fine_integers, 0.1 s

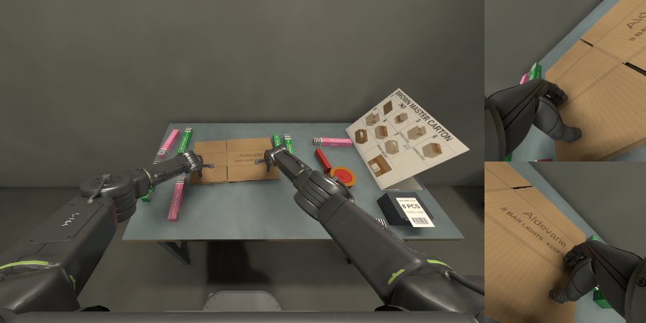R 682 -123 25, 1 0 -100, 100 1 1, 54, tips 13 5 104, 17 73 105, 3 72 105, -10 74 102, -23 75 92. L 653 199 21, 1 0 -100, -99 -15 -1, 55, tips 12 -5 104, 18 -73 105, 3 -73 105, -10 -74 102, -23 -76 91. Base. Head 0 50. Camera 126 0 707, 64 0 -76, 0 -100 0
68226,-12285,2471,22059,22275,134,5420,1260,546,10414,1734,7267,10518,317,7185,10470,-1032,7362,10184,-2323,7529,9164,65274,19878,2089,-23749,20468,-109,5545,1229,-502,10395,1775,-7301,10510,337,-7313,10490,-1038,-7403,10216,-2345,-7556,9144,0,0,0,-10,8711

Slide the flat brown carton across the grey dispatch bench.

67676,-12401,1829,22095,22316,-21,5620,1283,520,10430,1822,7368,10522,411,7486,10569,-1029,7377,10184,-2321,7534,9193,64957,19919,1494,-23794,20503,45,5514,1241,-596,10400,1785,-7302,10532,345,-7356,10501,-1042,-7314,10218,-2341,-7542,9149,15,4,-2,-14,8711
